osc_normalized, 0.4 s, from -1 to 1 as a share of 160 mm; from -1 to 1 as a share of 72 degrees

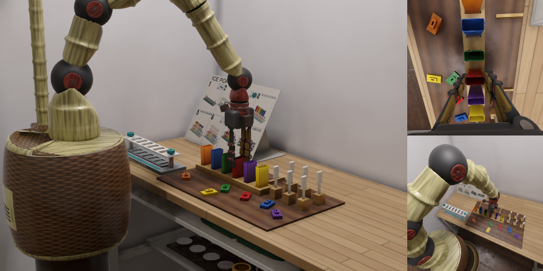R 561 -106 90, 0 0 -100, 97 24 0, 42. Base. Camera -406 -1923 767, 40 87 -28, 91 -42 0

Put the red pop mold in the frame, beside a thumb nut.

[-0.002, -0.004, 0.080, -0.003, -0.004, 0.000, 0.46, 0.000, 0.000, 0.000]
